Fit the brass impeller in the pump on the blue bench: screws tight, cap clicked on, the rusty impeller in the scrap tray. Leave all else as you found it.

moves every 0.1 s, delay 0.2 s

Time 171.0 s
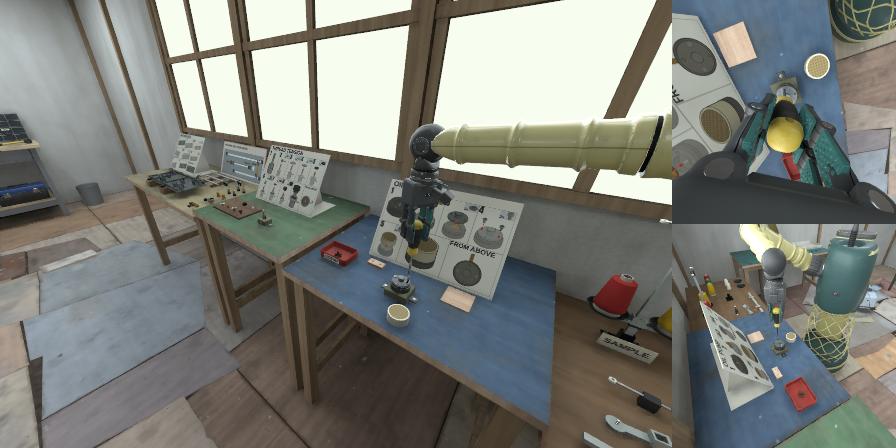C527 R552579399500600500404500471031e634513310

R493493497500454500500e504513507
R491496498500453500500e501512508
R487498499500453500500e498511510
R485498500500453500500e496511512
R487500504500453500500e495512513
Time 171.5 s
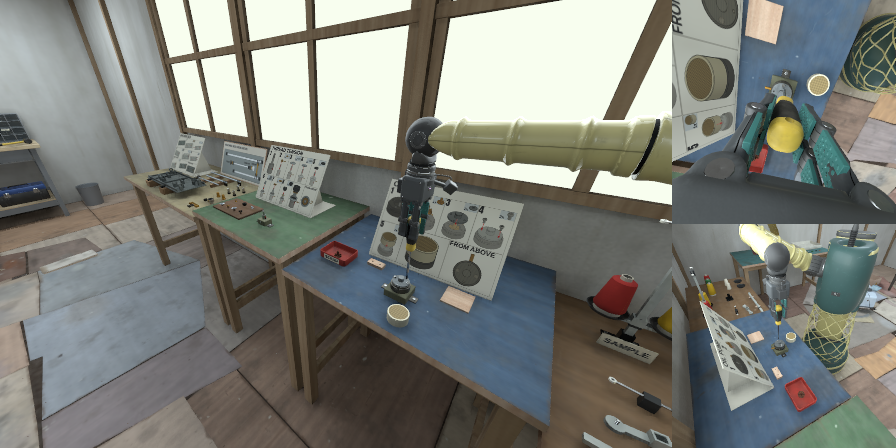C527 R549575398500600501442501418031e634516312

R490501508499453500500e495513513
R494501509499453500500e496513512
R496501509500453500500e498513510
R499502506500453500500e501514508
R500503503500456500500e503513505
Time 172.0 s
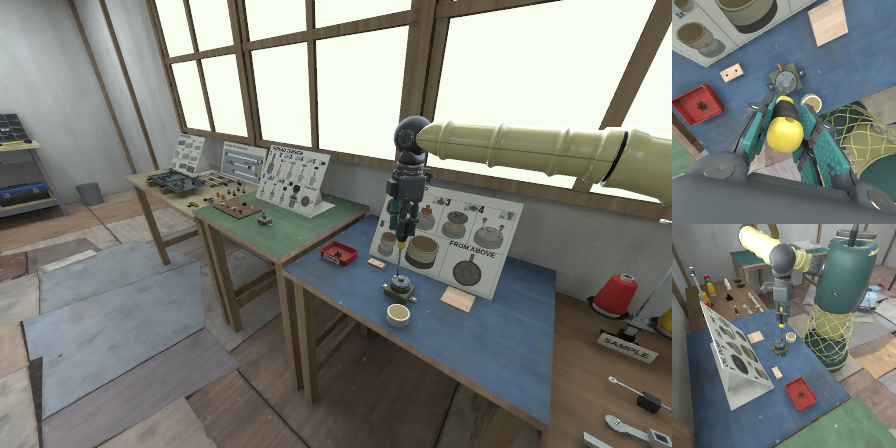C527 R544575401501600500528500404031e632523319

R500502501500473500500
R500500500500491500500
hold
R499499500500500500500
R500500500
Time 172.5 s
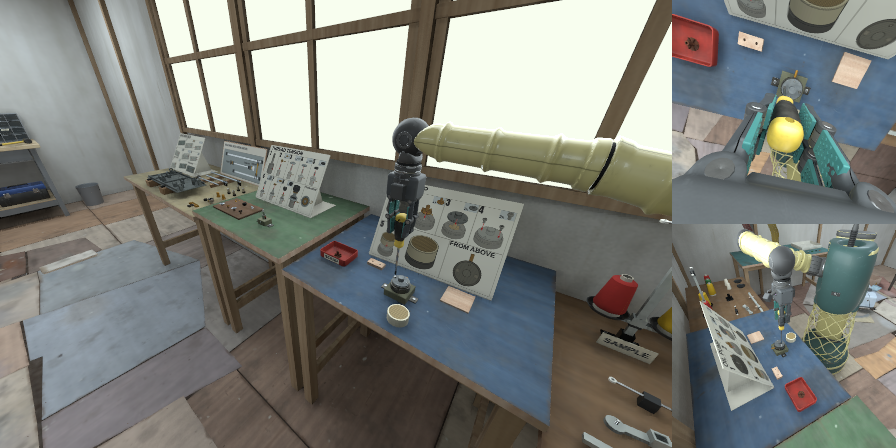C527 R544576403501600500577500436031e632528322

R500501499
R500503499500500501500
R500503500
R500503500
R499504500
